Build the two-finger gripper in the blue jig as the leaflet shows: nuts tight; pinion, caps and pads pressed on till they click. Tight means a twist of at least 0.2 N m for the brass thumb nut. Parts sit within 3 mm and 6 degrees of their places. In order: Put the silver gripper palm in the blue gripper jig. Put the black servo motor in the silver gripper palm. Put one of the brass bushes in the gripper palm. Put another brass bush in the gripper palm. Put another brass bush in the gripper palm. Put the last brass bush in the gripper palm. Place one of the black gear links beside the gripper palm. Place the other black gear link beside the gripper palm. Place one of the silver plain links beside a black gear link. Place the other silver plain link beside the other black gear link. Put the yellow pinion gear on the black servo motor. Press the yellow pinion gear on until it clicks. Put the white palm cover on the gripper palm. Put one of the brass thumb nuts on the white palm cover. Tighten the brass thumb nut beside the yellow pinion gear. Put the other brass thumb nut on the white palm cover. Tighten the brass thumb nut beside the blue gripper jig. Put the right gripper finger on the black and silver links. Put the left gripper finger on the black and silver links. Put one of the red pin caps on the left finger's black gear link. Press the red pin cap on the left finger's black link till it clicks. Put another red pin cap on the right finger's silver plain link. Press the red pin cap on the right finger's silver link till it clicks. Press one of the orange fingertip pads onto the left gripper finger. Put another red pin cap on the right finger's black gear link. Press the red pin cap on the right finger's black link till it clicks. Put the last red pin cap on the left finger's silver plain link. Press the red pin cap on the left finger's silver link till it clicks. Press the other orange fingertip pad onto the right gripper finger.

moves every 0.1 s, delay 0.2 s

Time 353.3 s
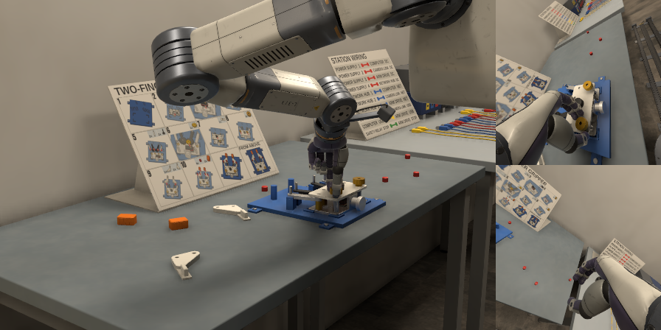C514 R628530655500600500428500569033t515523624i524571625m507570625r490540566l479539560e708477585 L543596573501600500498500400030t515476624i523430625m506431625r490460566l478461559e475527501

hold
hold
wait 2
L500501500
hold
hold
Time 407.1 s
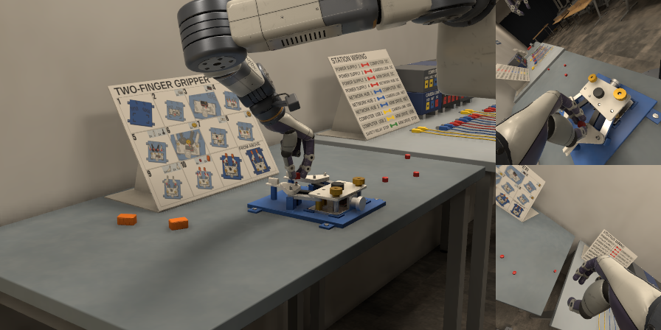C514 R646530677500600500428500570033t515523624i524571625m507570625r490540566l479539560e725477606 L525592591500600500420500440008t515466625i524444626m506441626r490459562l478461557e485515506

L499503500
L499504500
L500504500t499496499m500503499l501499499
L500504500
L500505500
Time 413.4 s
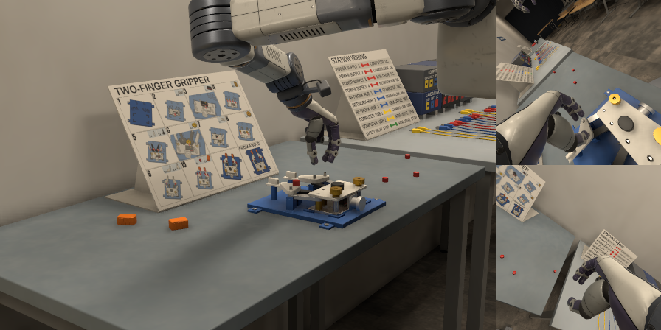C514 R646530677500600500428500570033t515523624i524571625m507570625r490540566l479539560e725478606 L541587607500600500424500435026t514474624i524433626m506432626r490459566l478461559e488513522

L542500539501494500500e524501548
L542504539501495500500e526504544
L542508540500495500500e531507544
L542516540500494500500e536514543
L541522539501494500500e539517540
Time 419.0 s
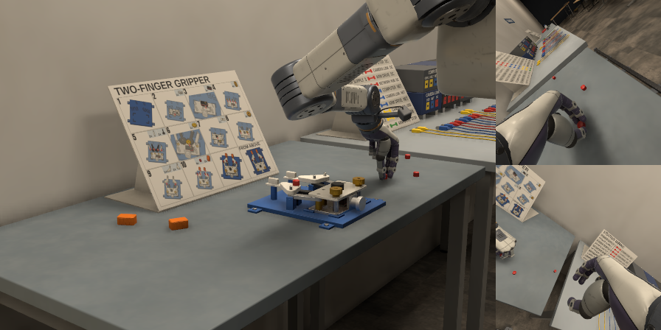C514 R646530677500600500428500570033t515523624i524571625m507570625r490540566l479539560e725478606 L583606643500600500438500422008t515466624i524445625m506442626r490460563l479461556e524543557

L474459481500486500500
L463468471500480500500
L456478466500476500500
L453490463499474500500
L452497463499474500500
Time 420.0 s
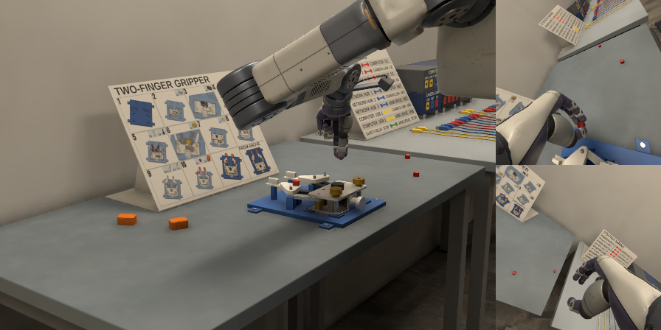C514 R646530677500600500428500570033t515523624i524571625m507570625r490540566l479539560e725478606 L550588617500600501497501400008t515466624i524445625m506442626r490460563l479461556e500542527

L490511492500494500500
L497508498500498500500
L499504499
hold
hold
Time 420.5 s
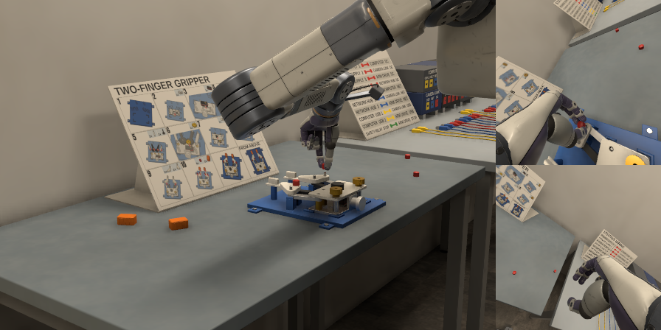C514 R646530677500600500428500570033t515523624i524571625m507570625r490540566l479539560e725477606 L543592611500600500512500401008t515466624i524445625m506442626r490460563l479461556e499544517

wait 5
L500501500
L500502500
L500503500
L500503500
L500504500
L501504500
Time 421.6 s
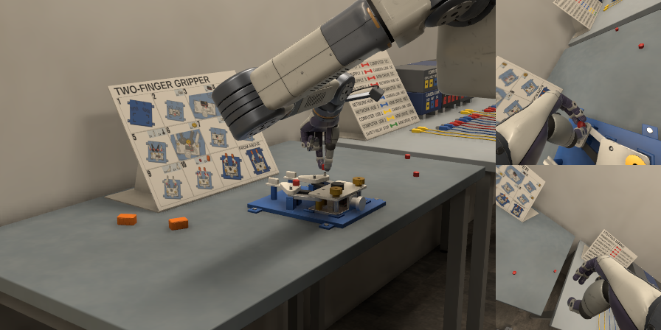C514 R646530677500600500428500570033t515523624i524571625m507570625r490540566l479539560e725477606 L543593611500600500512500401008t515466624i524445625m506442626r490460563l479461556e499544517

L501505500
L500504500
L500505500
L500504500
hold
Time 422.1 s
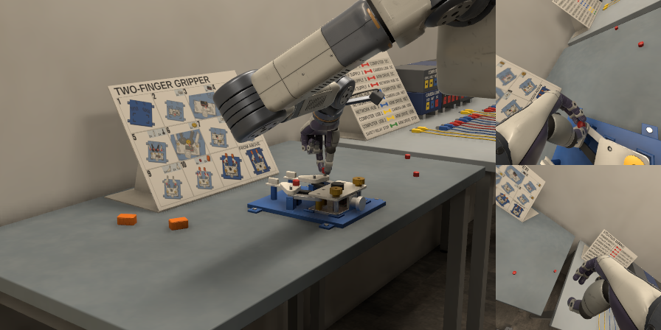C514 R646530677500600500428500570033t515523624i524571625m507570625r490540566l479539560e725477606 L543595611500600500512500401008t515466624i524445625m506442626r490460563l479461556e499545517

L500501500
hold
hold
Lt501498500i500501500m500501500
Lt501500500i500499500m500501500
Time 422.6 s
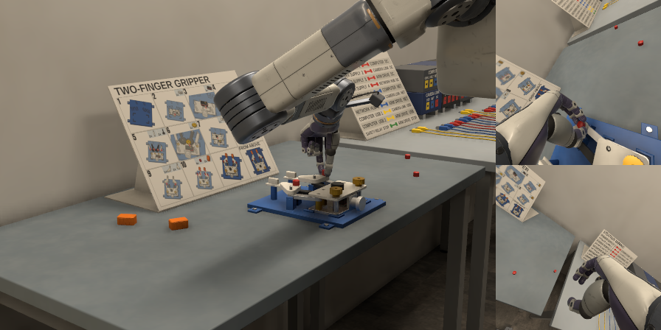C514 R646530677500600500428500570033t515523624i524571625m507570625r490540566l479539560e725477606 L543596611500600500512500401008t515466624i524445625m506442626r490460563l479461556e500545517

Lt500502500i500498500m500498500
Lt500504500i500496500m500496500
Lt500504500i500495500m500495500
Lt500502500i500494500r500500501l500500501
Lr500500502l500500502
Lt500499500
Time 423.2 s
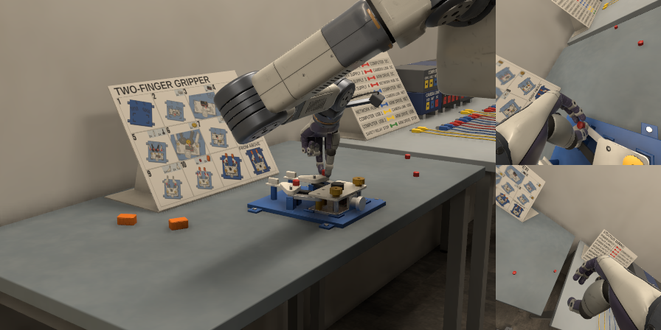C514 R646530677500600500428500570033t515523624i524571625m507570625r490540566l479539560e725477606 L543596611500600500512500401014t515470625i524442626m507439626r490460563l479461556e500545517

Li500499500r500500502l500500502
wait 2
L500499500
L500497500
L499494500
L499492501
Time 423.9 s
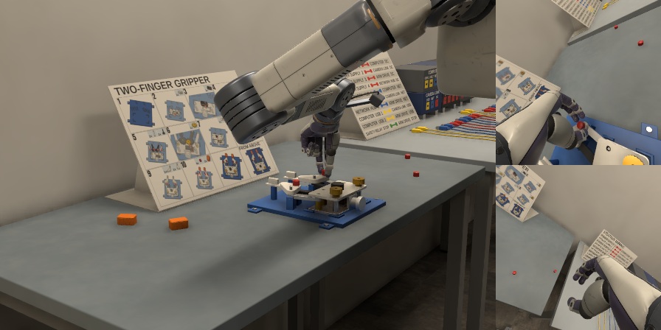C514 R646530677500600500428500570033t515523624i524571625m507570625r490540566l479539560e725477606 L543596611500600500512500401019t515470625i524437625m507436626r490460566l478461559e500545517

L500491501
L500492503
L499494507
L498497509
L498500510
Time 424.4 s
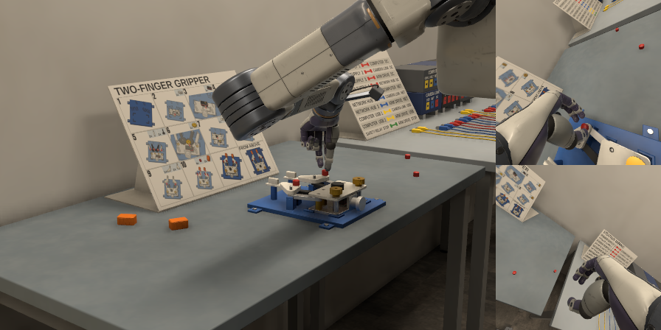C514 R646530677500600500428500570033t515523624i524571625m507570625r490540566l479539560e725477606 L543592612500600500512500401019t515470625i524437625m507436626r490460566l478461559e499544518

L498502507
L499504504
L499504501
L500504500
L500503500
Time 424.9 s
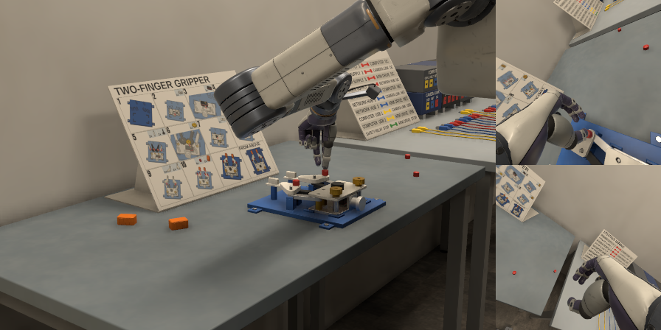C514 R646530677500600500428500570033t515523624i524571625m507570625r490540566l479539560e725477606 L542592615500600500512500401019t515470625i524437625m507436626r490460566l478461559e500544520

hold
hold
L499506500
L499508500
L500510499
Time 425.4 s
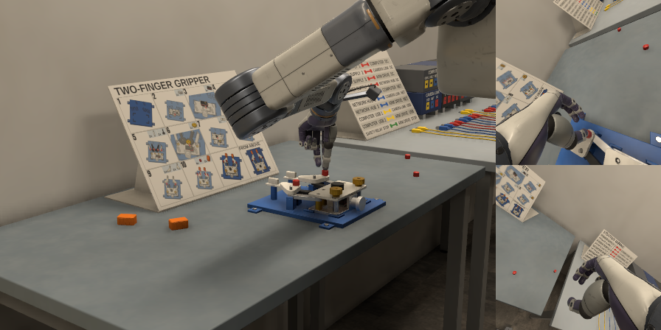C514 R646530677500600500428500570033t515523624i524571625m507570625r490540566l479539560e725477606 L542593616500600500512500401019t515470625i524437625m507436626r490460566l478461559e500544520

L500512499t500499499
L499512499
hold
L498512500
Lt501499501
hold
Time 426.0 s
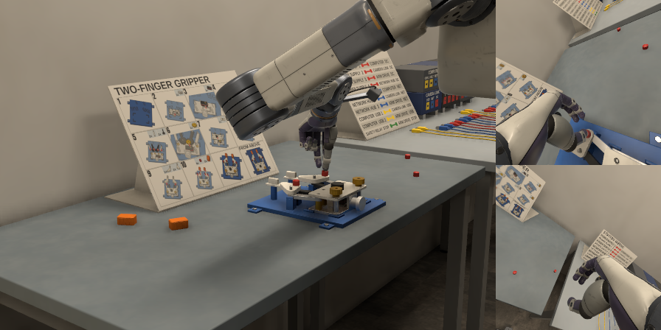C514 R647530677500600500428500570033t515523624i524571625m507570625r490540566l479539560e725477606 L542593615500600500512500401019t514471623i524437625m507436626r490460566l478461559e500545521

Lt502498501
hold
L499510499t502508501i500492500m500492500
L499506499t502509501
L497498498t502510501
L494488495t501511501e493491496
L486482490501499500500i500499500
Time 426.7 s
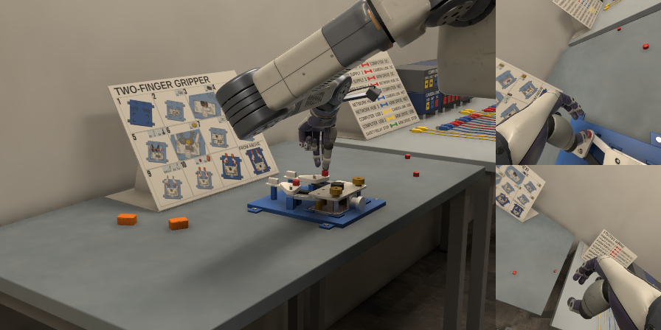C514 R646530677500600500428500570033t515523624i524571625m507570625r490540566l479539560e725477606 L542593616500600500512500401028t515472624i524430625m507429626r490460566l478461559e500544521

L475485483501497500500t499500500
L464493475500496500500t499497500
L455498470500496500500
L450500468500496500500
L449501466500495500500e489481453
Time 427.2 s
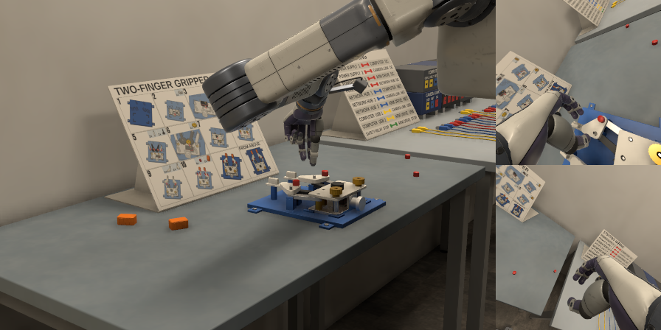C514 R646530677500600500428500570033t515523624i524571625m507570625r490540566l479539560e725478606 L533588610500600500515500401037t515480625i524428626m507428626r490460566l478461559e495540513

L450500466500495500500e491479455
L450500466500495500500e494478457
L450500467500495500500
L448500467500495500500
L449500466500495500500
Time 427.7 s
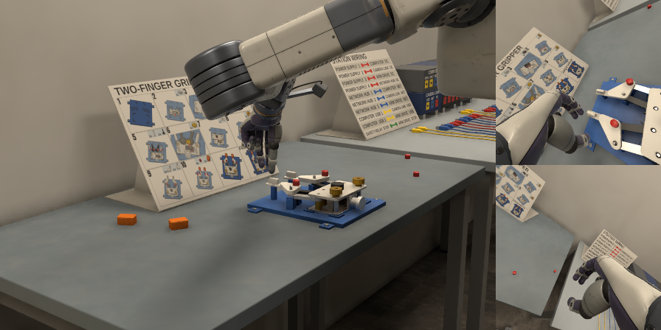C514 R646530677500600500428500570033t515523624i524571625m507570625r490540566l479539560e725478606 L507588592500600500523500403036t515479625i524428626m507428626r490460566l478461559e490531490

L449501466499495500500
L450504466499495500500
L449509467500495500500
L450516467500495500500
L451522468500495500500
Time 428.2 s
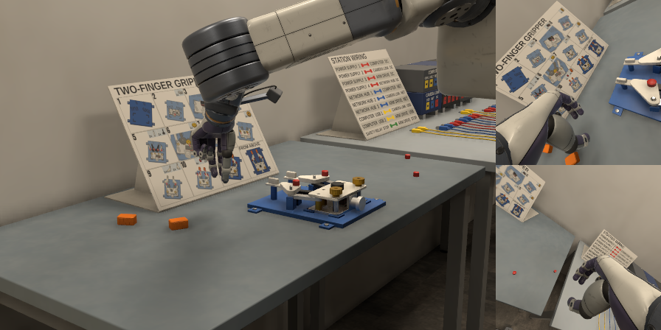C514 R646530677500600500428500570033t515523624i524571625m507570625r490540566l479539560e725478606 L482589576500600500531500405036t515479625i524428626m507428626r490460566l478461559e491522473

L458524472500496500500
L467520478500497500500e501496495
L479513486
L489506493500499501500
L497503498
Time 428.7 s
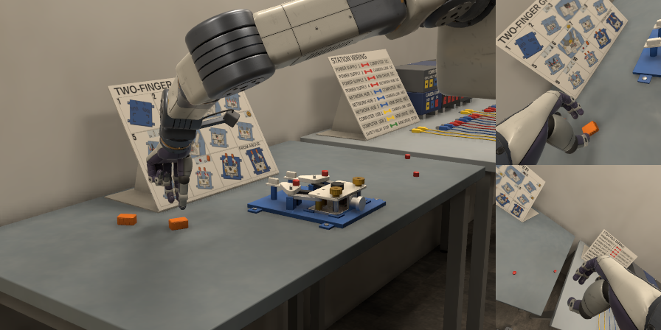C514 R646530677500600500428500570033t515523624i524571625m507570625r490540566l479539560e725478606 L463597563501600500537500407036t515479625i524428626m507428626r490460566l478461559e493520467

hold
L500500500
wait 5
L503504501500499500500
L505509502
L507512503
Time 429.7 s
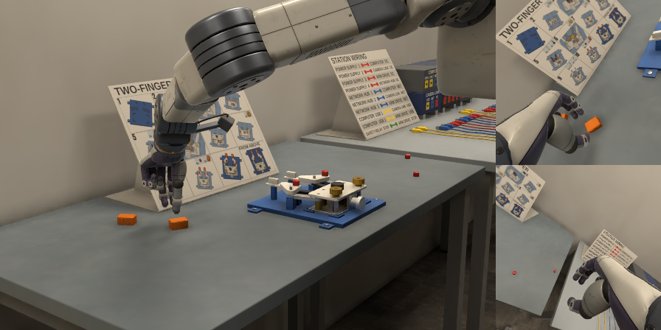C514 R646530677500600500428500570033t515523624i524571625m507570625r490540566l479539560e725478606 L460599561500600500538500408036t515479625i524428626m507428626r490460566l478461559e493520467

L506512503500499500500
L504511502
L502511501
L500510500
L500509500
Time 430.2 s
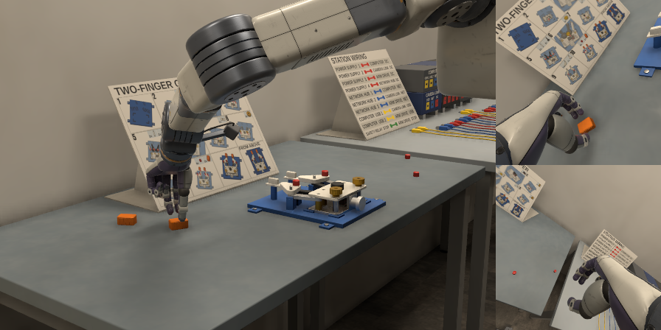C514 R646530677500600500428500570033t515523624i524571625m507570625r490540566l479539560e725478606 L463604562500600500540500408036t515479625i524428626m507428626r490460566l478461559e493522468

L500507500
L500505500
hold
hold
hold
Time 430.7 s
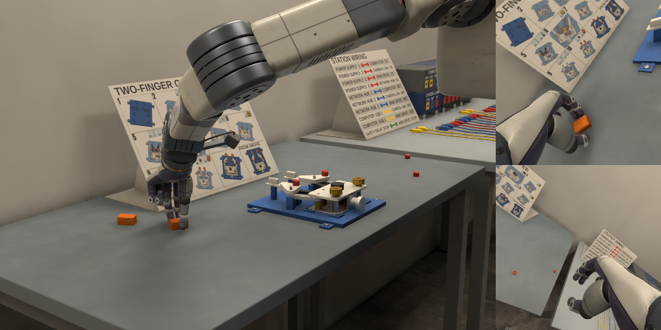C514 R646530677500600500428500570033t515523624i524571625m507570625r490540566l479539560e725478606 L463608563500600500540500408036t515479625i524428625m507428626r490460566l478461559e493524469

Lt500494500i500505500m500506500
hold
Lt500494500i500506500m500506500
Lt500494500i500506500m500506500
Lt500494500i500506500m500506500
Lt500497499i500506499m500507499
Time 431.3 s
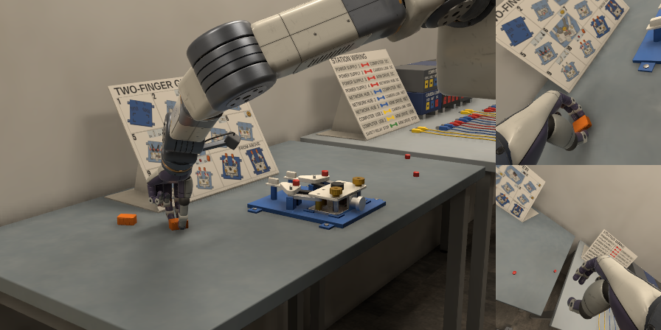C514 R646530677500600500428500570033t515523624i524571625m507570625r490540566l479539560e725478606 L463608562500600500540500408023t515472625i524434626m507435626r490460566l478461559e493524469

Lt500495498i499502499m500503498
Lt500492497i499502499m499503498r500500498l501500498
Lt501491498r500500497
Ll501500497
Lt500493499r500500497
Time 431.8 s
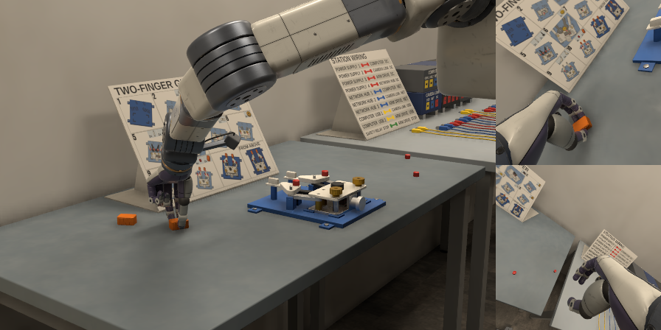C514 R646530677500600500428500570033t515523624i524571625m507570625r490540566l479539560e725478606 L463608562500600500540500408018t515471624i524437625m507438626r490460565l479461559e493524469

Lr500500497l500500498
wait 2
L500499500r499499499l500499499
L500497500
L500494500
L501489501
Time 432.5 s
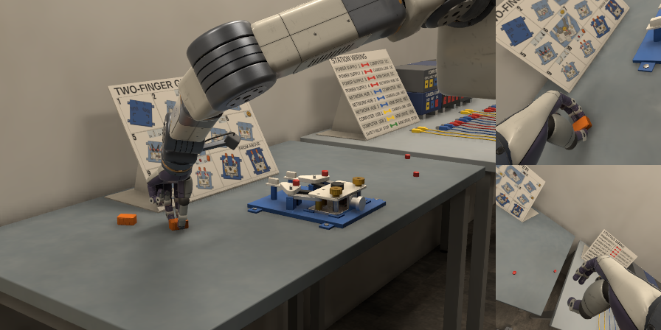C514 R646530677500600500428500570033t515523624i524571625m507570625r490540566l479539560e725478606 L463608562500600500540500408018t515470625i524437625m506438626r490460560l479460555e493524469

L503479502500501500500
L506468505500504500500
L515460513500510500500
L526461520500517500500
L537469529500524499500
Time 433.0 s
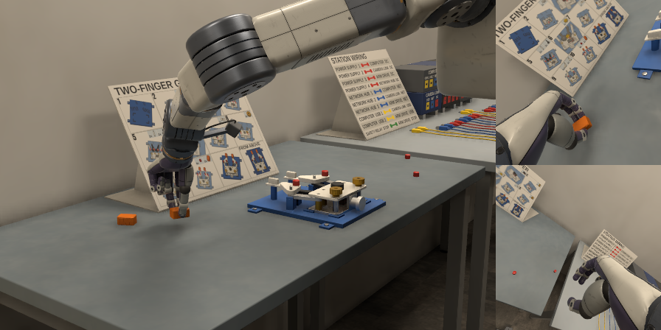C514 R646530677500600500428500570033t515523624i524571625m507570625r490540566l479539560e725478606 L464600563500600500538500407018t515470625i524437625m506438626r490459560l479460554e493521467

L543480534500529499500
L547490538500531499500
L547497538500532500500e491508536
L548499538500532500500
L548500538500532500500
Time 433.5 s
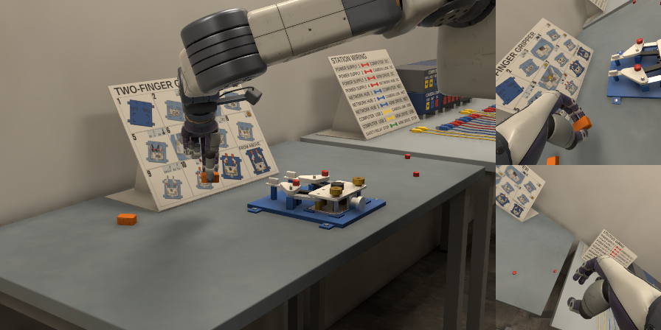C514 R646530677500600500428500570033t515523624i524571625m507570625r490540566l479539560e725478606 L481587577500600500500500400018t515470625i524437625m506438626r490459560l478460554e490520474

L548500537500531500500
L545501536500530500500
L539505531500526500500
L531509525500520499500
L519511515500512499500
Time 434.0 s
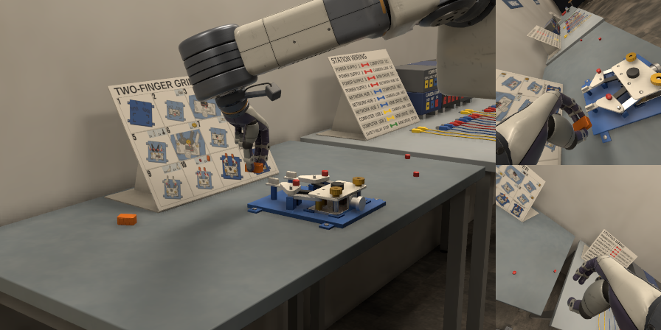C514 R646530677500600500428500570033t515523624i524571625m507570625r490540566l479539560e725478606 L504587595499600500450500414018t515470625i524437625m506438626r490459560l478460554e488526495

L510510507500506500500e502503513
L503506502500502500500
hold
hold
hold
